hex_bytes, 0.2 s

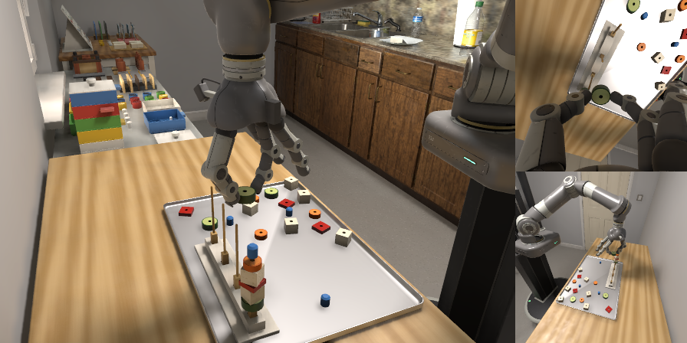R -18 307 581, 0 100 0, 69 0 72, 31, tips 0 -29 175, 30 115 165, 0 26 178, -30 111 167. Base. Camera 519, 0 44 90, 100 -1 0

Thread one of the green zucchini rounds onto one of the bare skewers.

75370E8287FF813B00E3C800800800800800800800800800800800800800800800
